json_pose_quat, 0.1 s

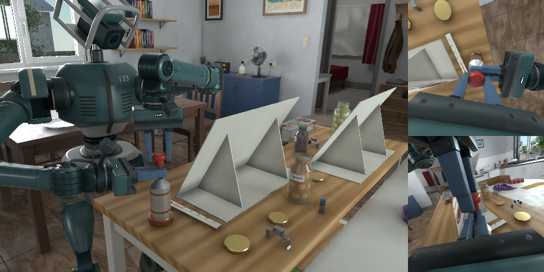R 525 26 139, 6 99 -9, 100 -6 0, 7. L 524 24 181, 0 0 -100, -25 -97 0, 33. Base. Camera 1181 -225 457, -83 47 -31, 49 87 1
{"right": {"position": [0.525, 0.026, 0.139], "rotation": [0.462, -0.538, -0.508, -0.489], "gripper": 0.007}, "left": {"position": [0.524, 0.024, 0.181], "rotation": [0.002, 0.992, -0.124, -0.001], "gripper": 0.033}, "base": [0.000, 0.000, 0.000]}

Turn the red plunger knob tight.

{"right": {"position": [0.524, 0.026, 0.139], "rotation": [0.462, -0.537, -0.509, -0.489], "gripper": 0.000}, "left": {"position": [0.525, 0.025, 0.179], "rotation": [0.001, 0.961, -0.278, -0.002], "gripper": 0.046}}
